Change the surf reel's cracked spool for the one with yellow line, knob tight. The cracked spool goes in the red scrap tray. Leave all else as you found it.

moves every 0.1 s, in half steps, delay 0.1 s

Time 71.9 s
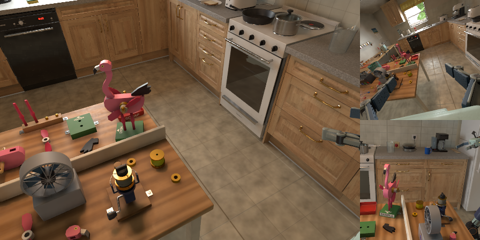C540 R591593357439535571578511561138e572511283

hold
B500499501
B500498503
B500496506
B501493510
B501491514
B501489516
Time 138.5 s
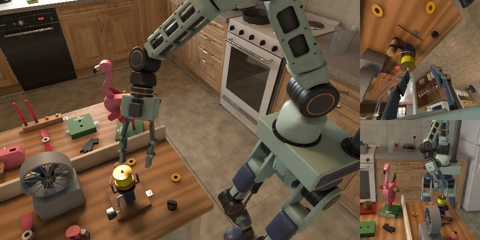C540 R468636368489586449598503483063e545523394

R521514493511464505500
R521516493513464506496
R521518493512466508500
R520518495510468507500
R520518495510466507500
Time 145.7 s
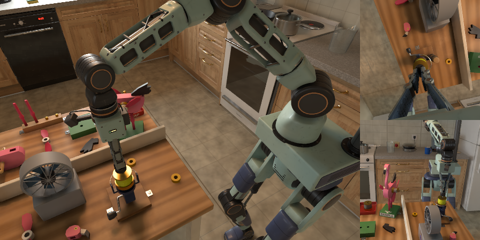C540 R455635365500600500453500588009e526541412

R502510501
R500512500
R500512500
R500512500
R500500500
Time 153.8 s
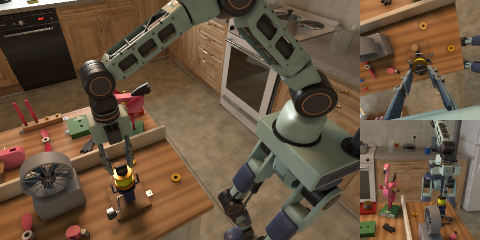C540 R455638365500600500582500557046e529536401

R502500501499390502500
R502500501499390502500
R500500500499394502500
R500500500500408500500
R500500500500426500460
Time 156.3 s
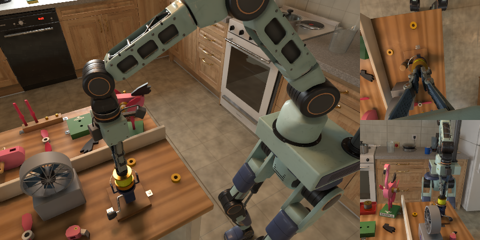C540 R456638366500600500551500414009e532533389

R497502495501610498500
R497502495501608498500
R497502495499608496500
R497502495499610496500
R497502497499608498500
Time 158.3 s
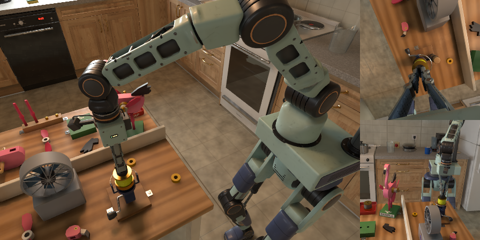C540 R455638366499600500457500590009e537535366

hold
R500500500500500500500
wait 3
R500500500500496500537
R499502498500484500500
R499504496500466500500
R501504498500436500500
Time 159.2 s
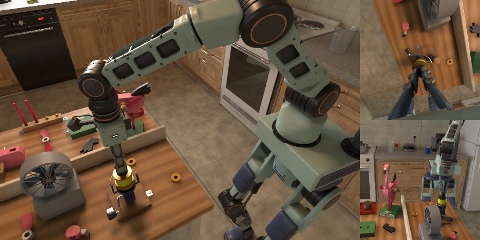C540 R455638365499600500453500588017e537535366

R500500500500406500500
R500500500500392500500
R500498500499390502500
R500500500498390501500
R500500500498390499500
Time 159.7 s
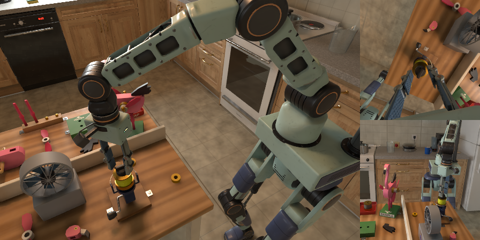C540 R455639365500600500403500523046e536534372

R500500500500390500500
R500500500499392502500
R502500501499392502500
R499498502499390502500
R500498500499392502500
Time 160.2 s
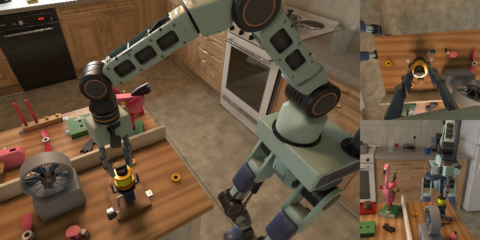C540 R455639365500600500431500427046e534533379

R500500500500392500500
R500500500500392500500
R500500500498392499500
R500500500498392501500
R500500500499390502500
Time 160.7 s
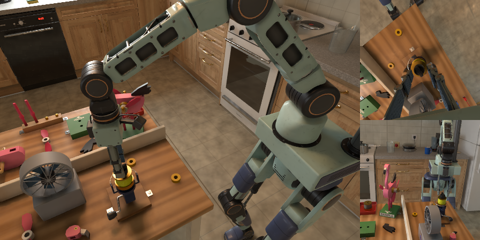C540 R455639365500600500527500404046e533533386

R500500500499392502500
R500500500499392502500
R499500502500392500500e491508533
R502500501500392500500
R499500502499392502500
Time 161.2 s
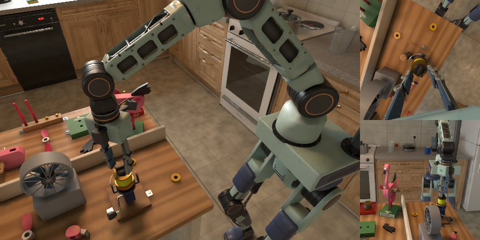C540 R455639365500600500597500475046e531534394

R500500500499390502500
R500500500499392502500
R500500500500390500500
R500500500500390500500
R500500500498390501500
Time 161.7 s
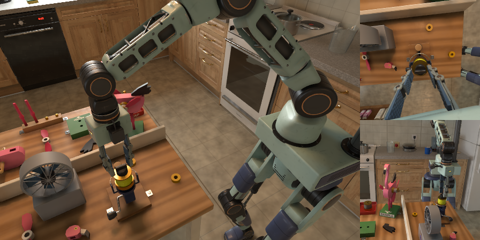C540 R455639365500600500571500571046e529537401

R502500501498390501500
R500500500499394502500
R500500500499408502500
R499500502500426500460
R499500502500452500460
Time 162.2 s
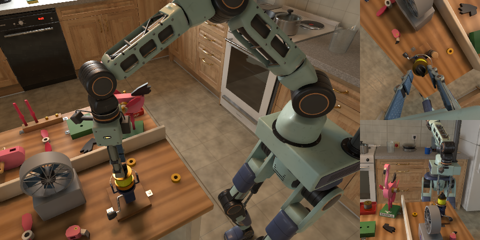C540 R455639365500600500479500598046e527540408

R500502500500480500460
R501500498500520500465
R501500498500556500500
R501500498500584500500e506490485
R501500498501602498500
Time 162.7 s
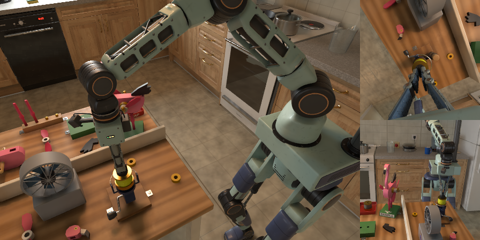C540 R455639365500600500477500597009e526540409

R501500498501608498500
R501500498501608498500
R499500498501608498500
R499500496499608498500
R499500496499610498500
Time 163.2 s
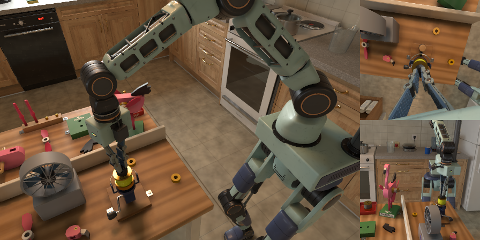C540 R455639366499600500569500572009e529536402

R499500496499610498500
R499500496499610498500
R499500496499608498500
R499500496499608498500
R497500495499608498500
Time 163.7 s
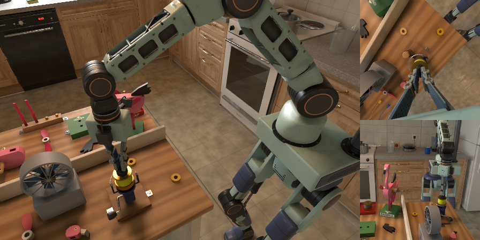C540 R455639366500600500597500478009e531534394

R497500495501608498500
R497502495501608498500
R497502495501608498500
R497502495501608498500
R497502495501606498500
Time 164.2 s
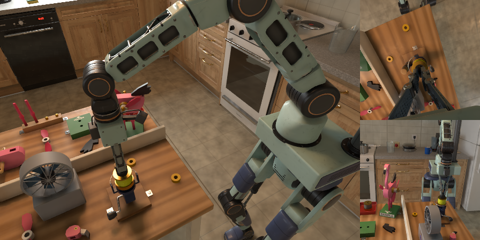C540 R456639366499600500530500405009e533533386

R497502495499608498500
R497502495499608496500
R497502495499608496500
R497502495499606498500e499506481
R497502495499608498500
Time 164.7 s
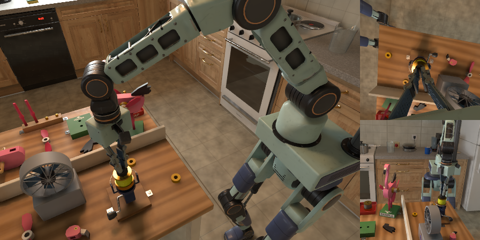C540 R456639366500600501434500425009e535533379

R497502497499608498500
R497502497499608498500
R499502496498608499500
R499504496498608499500
R499504496499610498500
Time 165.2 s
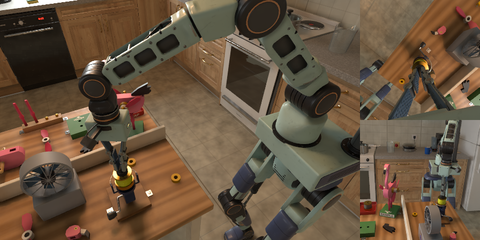C540 R455639366500600500401500517009e536534372

R499504496499606498500
R499504496501592498500
R499504496501574498500
R499504496501542498500
hold
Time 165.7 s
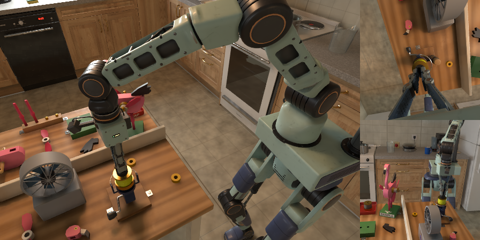C540 R455639366500600500452500588009e537536366

hold
R498500499500500500500
hold
hold
hold
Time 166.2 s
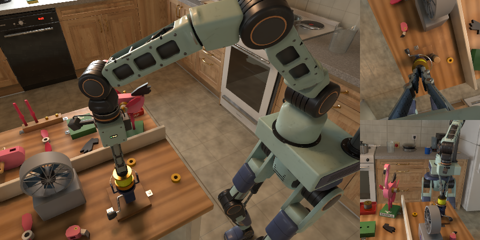C540 R455639366500600500459500591009e537536365

R500500500500500500500
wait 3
R500500500500496500537
R499502498500484500500
R499504496500466500500
R501502496500434500500
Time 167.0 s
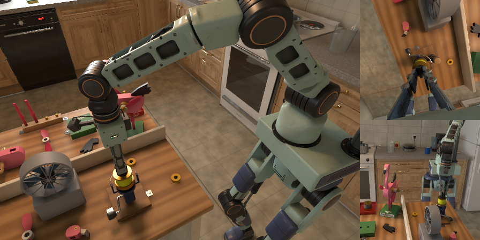C540 R455639365500600500451500587025e537536366

R500500500500406500500
R499500502500394500500
R500500500499392502500
R500500500498390501500
R500500500498390501500
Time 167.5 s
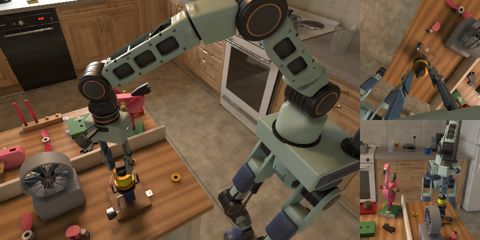C540 R455639365500600500401500515046e536534371

R500500500499390502500
R500498500499392502500
R500498500500392500500
R499500502500390500500
R500500500499390502500
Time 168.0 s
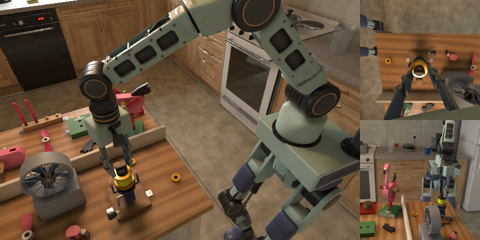C540 R455639365500600500437500422046e534533379

R500500500499392502500
R500500500499392502500
R500500500500390500500
R500500500500390500500
R500500500499392502500
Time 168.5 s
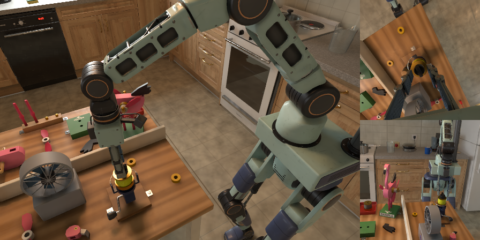C540 R455639365500600500536500407046e533533386

R500500500498392501500
R500498500500390500500
R499500502500390500500
R502500501499390502500e490508535
R502500501499390502500
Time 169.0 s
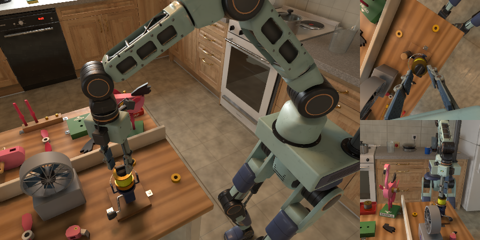C540 R455639365500600500599500484046e531534393

R500500500499392502500
R498500499500390500500
R499500502500392500500
R500500500498392501500
R502500501498392501500
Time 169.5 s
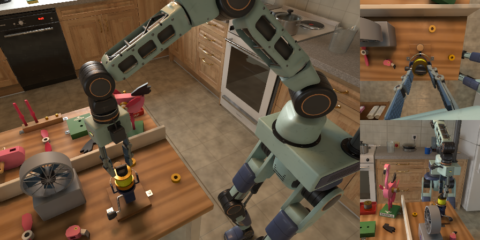C540 R455639365500600500564500577046e529537401

R502500501499392502500
R500500500499392502500
R500500500500406500500
R499500502500426500460
R500500500500452500460
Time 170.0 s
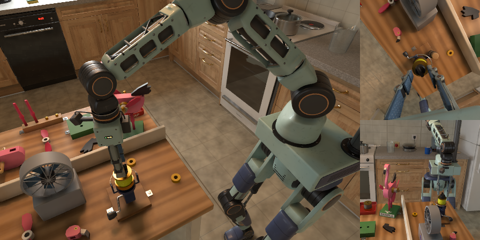C540 R455639365500600500475500597046e527540408

R500500500500480500460
R499500498500518500466
R500500500500554500500
R501500498500582500500
R501500498501594498500
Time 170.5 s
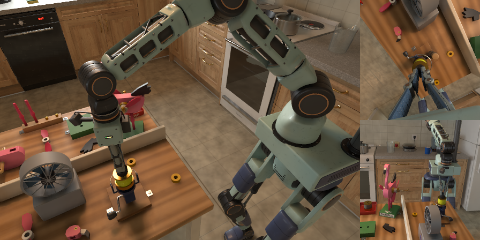C540 R455639365500600500486500599009e527540408

R501500498501600498500
R501500498501602498500
R501500496501604498500
R501502496501602498500
R499502496501602498500
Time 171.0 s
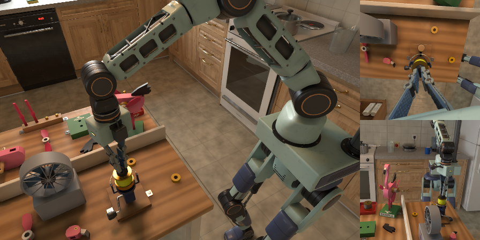C540 R455639366499600500574500568009e529536401

R499502496499602498500
R499502496499604498500e504496480
R499502496499604498500
R499502496499602498500
R497502495499602498500
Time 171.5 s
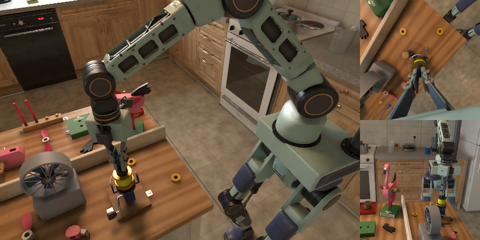C540 R456639366500600500597500477009e531534395

R497502495501602498500
R497502495501604498500
R497502495501604498500
R497502495501602498500
R497502495501602498500
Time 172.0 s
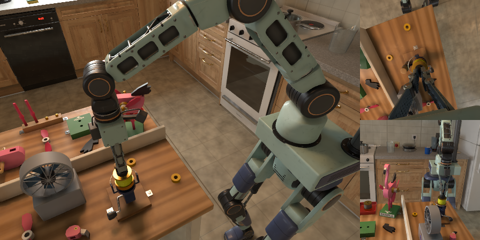C540 R456639366500600500535500406009e533533388

R497502495501604498500
R497502495499604496500
R497504495499604496500
R497504495499602498500
R497504497499602498500
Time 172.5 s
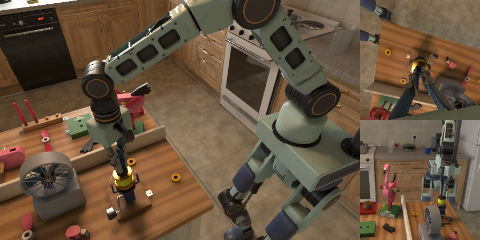C540 R456639366499600500441500419009e534533380

R497504497499602498500
R497504497499604498500
R497504497499602498500
R497504497499604498500
R499504498499602498500
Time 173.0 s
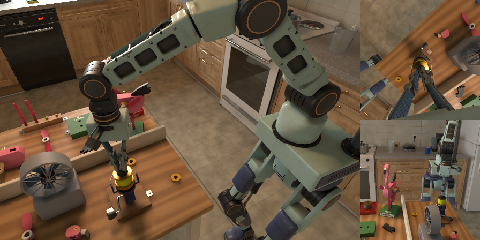C540 R455639366500600500400500503009e535534373

R499504496500600500500e501506482
R499504496500590500500
R499504496501574498500
R499504496501560498500
R499504496501546498500
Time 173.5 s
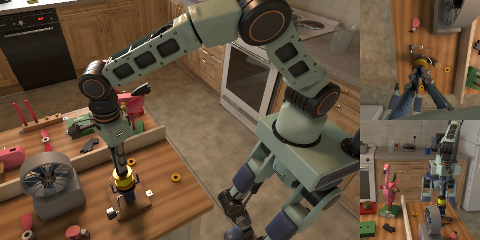C540 R455639366500600500435500576009e536535368

R499504496501534498500
R499504496501526498500
R499504496500522500500
R499504496500518500500
hold
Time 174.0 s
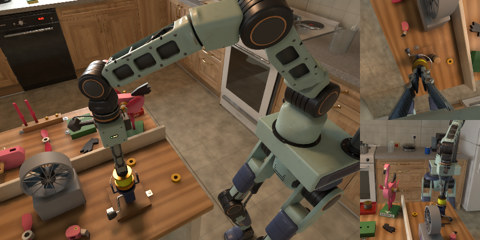C540 R455639366500600500457500590009e537536365

hold
R498500499500500500500
hold
hold
hold
R500500500
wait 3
R500500500500500500537
hold
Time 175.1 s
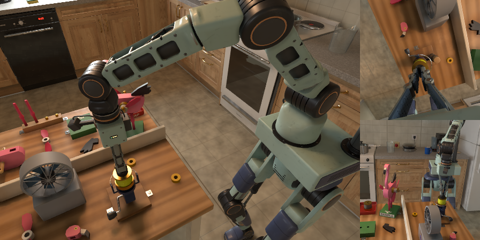C540 R455639366499600500458499591009e537536365

hold
hold
hold
hold
hold
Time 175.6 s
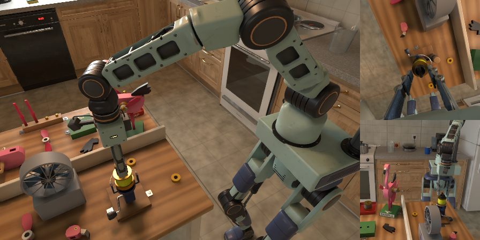C540 R455639366499600500458499591046e537536365

R500492500500502500500
R501480498499504498500
R502460499498502499500
R504442501499500504504
R513438504499500512500
R525448507496502520508
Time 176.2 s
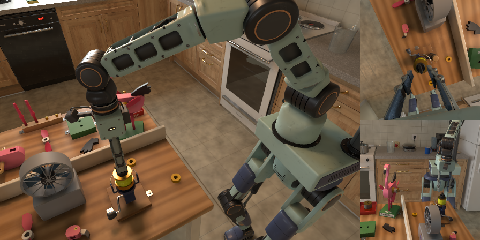C540 R456630365499600499460500592048e540533366

R535454508495500526500
R541456510493500531503
R541460510493500531500
R535464510495500526500
R525474507495500517500
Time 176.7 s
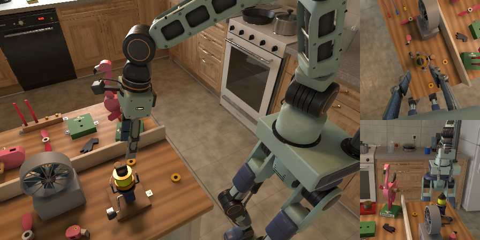C540 R465618368473596494461495592058e564516376

R515484504497500512500
R508492502498500506500
R504498499
R501500498
hold
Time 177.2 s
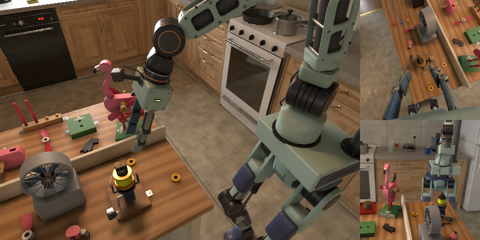C540 R469614369463593492461493592058e574512383

hold
hold
hold
hold
hold
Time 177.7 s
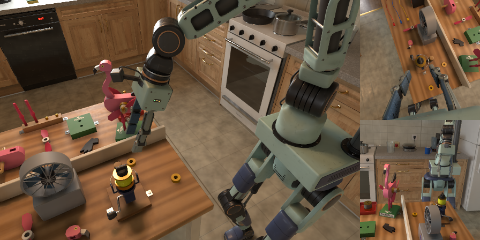C540 R469614368464593492461493592058e574512382

hold
hold
hold
hold
hold
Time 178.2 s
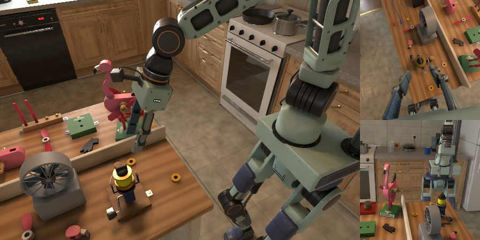C540 R469614368464593492461493592058e574512382

done
